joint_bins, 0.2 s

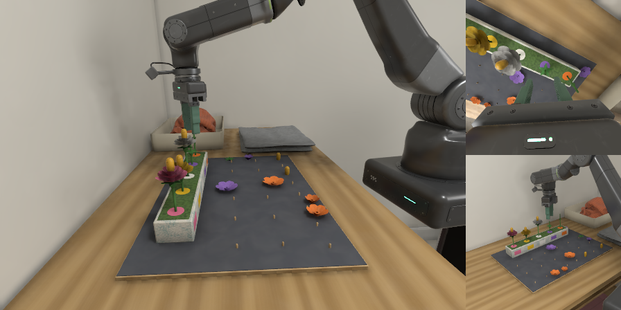R joints 8 51 54 0 75 -30, 684 -150 163, 0 0 -100, 39 -92 0, 44. Torso joints 441. Camera 673 522 309, -14 -94 -33, -99 16 -3

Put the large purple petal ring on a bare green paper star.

125 123 141 128 121 140 147 128
